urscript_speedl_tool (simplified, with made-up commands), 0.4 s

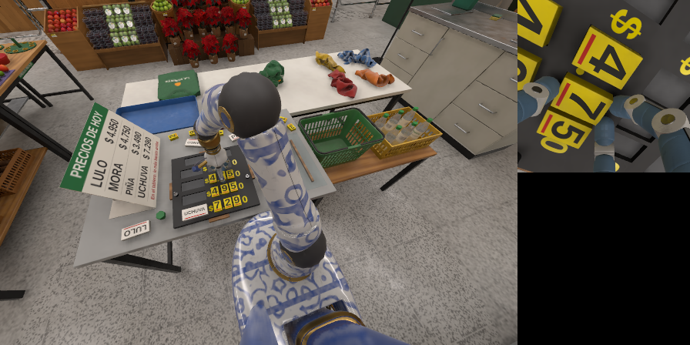R -167 635 423, 1 100 1, -29 -1 96, 35, tips 0 -49 147, 11 8 148, -12 7 149. Base. Camera 670, 0 84 55, 100 0 0

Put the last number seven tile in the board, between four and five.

speedl(in_tool([0.000, 0.000, 0.000, 0.00, 0.00, 0.00]), a=5)
rq_move(168)
set_thumb([0.000, -0.019, 0.001])
set_index([0.010, 0.006, 0.001])
set_middle([-0.010, 0.009, 0.001])
set_base([0.000, 0.000, 0.000])
